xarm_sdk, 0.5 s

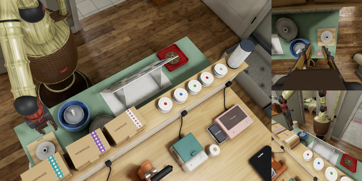R 564 -272 1041, 1 1 -100, -12 -99 -1, 40. Base. Camera 1018 -250 2114, -29 35 -89, 65 75 8
arm.set_servo_cartesian([564.2, -271.8, 1040.8, -179.3, -0.4, -6.8])
arm.set_gripper_position(255)
base.move(0.0, 0.0, 0.0)

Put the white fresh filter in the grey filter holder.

arm.set_servo_cartesian([565.5, -357.4, 956.3, -179.9, -0.7, -6.8])
base.move(0.0, 0.1, 0.0)
